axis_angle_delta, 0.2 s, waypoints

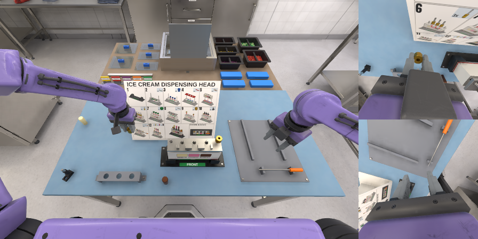R 376 -354 186, 0 0 -100, -86 -51 0, 46. L 471 221 128, 1 1 -100, -11 -99 -1, 23. Base. Head 0 55. Camera 123 0 693, 57 0 -82, 0 -100 0

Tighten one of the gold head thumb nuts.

right position: 0.2 1.6 0.3; rotation: 0.04 0.00 1.00 12.5
left position: -1.9 -5.1 2.7; rotation: -0.02 0.01 1.00 12.5; gripper: 0.0
base: 0.0 0.0 0.0
head: 0.0 -0.2
